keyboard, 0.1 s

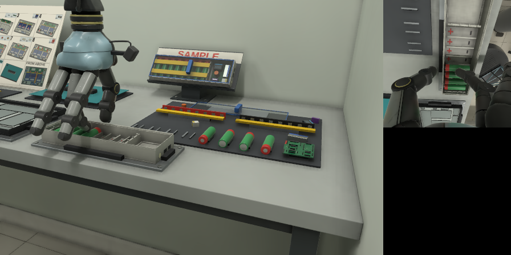R -197 220 652, 0 100 0, -35 0 -94, 42, tips 0 -36 176, 30 125 157, 0 30 177, -30 125 157. Base. Camera 269, 1 34 94, 100 -2 0

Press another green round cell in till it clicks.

> d14 r4 w2 k1 l1 z15 middle 0 1 0
